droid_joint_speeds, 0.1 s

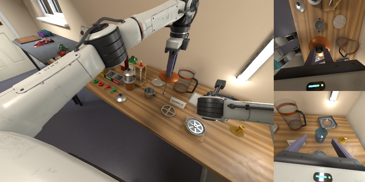R joints 97 29 -115 112 42 -88 -62, 560 -180 127, 68 -31 -66, -42 -91 0, 113. L joints 99 -5 -77 29 -94 103 114, 602 35 248, -1 -3 -100, 98 -18 0, 29. Torso joints 379. Base. Camera 146 31 532, 66 27 -70, 37 -93 0

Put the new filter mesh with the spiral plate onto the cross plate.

[-0.09, -0.05, -0.37, 0.70, -0.45, -0.19, 0.49, 0.11, 0.00, 0.00, 0.00, 0.00, 0.00, 0.00, 0.00, 0.88, 0.001, 0.000, 0.000, 0.00]
